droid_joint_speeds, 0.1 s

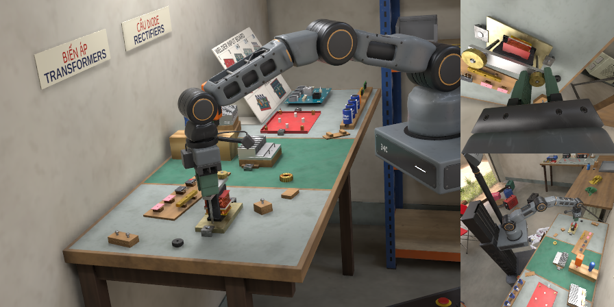R joints -6 63 47 0 70 7, 680 64 102, 0 -1 -100, 2 100 -1, 26. Torso joints 501. Base. Camera 947 1361 644, -23 -91 -33, -95 28 -10

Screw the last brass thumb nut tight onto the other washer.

[0.00, 0.05, -0.08, 0.03, 0.06, 2.06, 0.83, 0.000, 0.000, 0.000, 0.00]
